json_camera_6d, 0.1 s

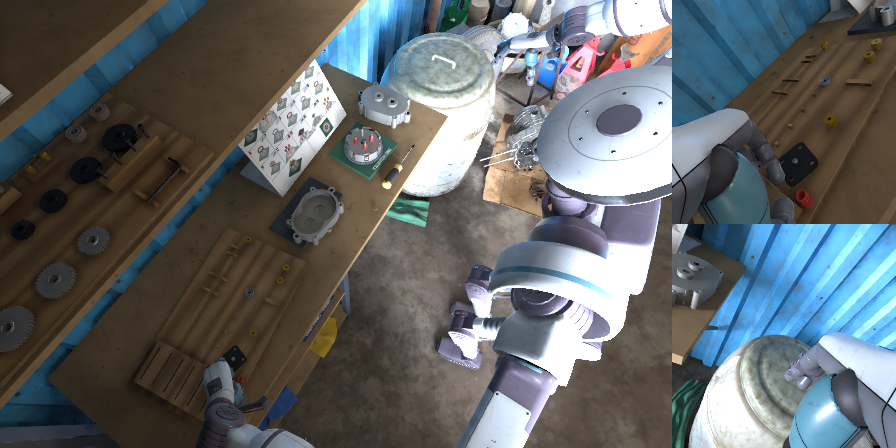R 613 -531 1369, 6 43 90, -68 -64 35, 119, tips 21 -14 152, 30 130 154, 6 130 155. L -274 425 1061, 5 43 90, 56 74 -38, 8, tips 24 -38 133, 26 -78 135, 8 -54 93. Base. Camera 1185, -5 -43 -90
{"right": {"position": [0.613, -0.531, 1.369], "rotation": [-0.729, 0.634, -0.258, -0.682, -0.641, 0.351], "gripper": 0.119, "thumb": [0.021, -0.014, 0.152], "index": [0.030, 0.130, 0.154], "middle": [0.006, 0.130, 0.155]}, "left": {"position": [-0.274, 0.425, 1.061], "rotation": [0.825, -0.527, 0.206, 0.564, 0.736, -0.375], "gripper": 0.008, "thumb": [0.024, -0.038, 0.133], "index": [0.026, -0.078, 0.135], "middle": [0.008, -0.054, 0.093]}, "base": [0.000, 0.000, 0.000]}

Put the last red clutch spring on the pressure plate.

{"right": {"position": [0.613, -0.531, 1.368], "rotation": [-0.729, 0.634, -0.258, -0.683, -0.641, 0.351], "gripper": 0.119, "thumb": [0.021, -0.014, 0.152], "index": [0.030, 0.130, 0.154], "middle": [0.006, 0.130, 0.155]}, "left": {"position": [-0.273, 0.426, 1.070], "rotation": [0.824, -0.526, 0.208, 0.564, 0.735, -0.376], "gripper": 0.009, "thumb": [0.024, -0.037, 0.133], "index": [0.026, -0.080, 0.135], "middle": [0.008, -0.055, 0.092]}, "base": [0.000, 0.000, 0.000]}
